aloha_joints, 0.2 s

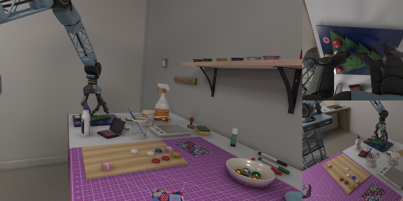R joints -47 55 0 83 0 43 51, 588 566 63, 0 -1 -100, 100 -7 0, 6, tips 0 -17 175, 30 94 177, 0 12 176, -30 95 176. Torso joints 520. Camera 329 -695 344, 48 86 -15, 88 -48 7
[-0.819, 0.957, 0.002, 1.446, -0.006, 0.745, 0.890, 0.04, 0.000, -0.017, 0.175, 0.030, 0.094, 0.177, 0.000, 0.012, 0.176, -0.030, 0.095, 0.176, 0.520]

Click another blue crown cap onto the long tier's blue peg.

[-0.819, 0.963, 0.002, 1.444, -0.006, 0.740, 0.890, 0.00, 0.000, -0.013, 0.173, 0.030, 0.094, 0.177, 0.000, 0.006, 0.174, -0.030, 0.095, 0.176, 0.520]
